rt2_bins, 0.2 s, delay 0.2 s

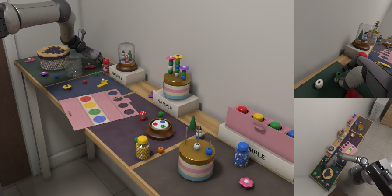R 569 -428 27, 50 -36 -79, -59 -81 0, 6, tips 13 26 104, 13 50 105, 5 37 55, -9 35 49. Base. Camera -919 -663 609, 88 0 -47, 1 -100 1

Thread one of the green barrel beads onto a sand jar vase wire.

0 125 129 157 128 128 155 255 128 128 128 128 128 128 128 128 128 128 128 128 128 128 128
